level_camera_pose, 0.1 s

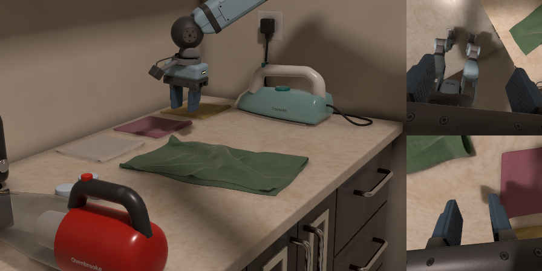R -51 353 1409, -6 100 4, -86 -7 51, 36. L 89 -48 814, 0 100 0, -20 0 98, 94. Camera 440, -1 29 96, 100 2 0
R487588602494600504414493551036 L522488453500600500480500598094

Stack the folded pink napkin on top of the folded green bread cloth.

R483589612490599506416488553036
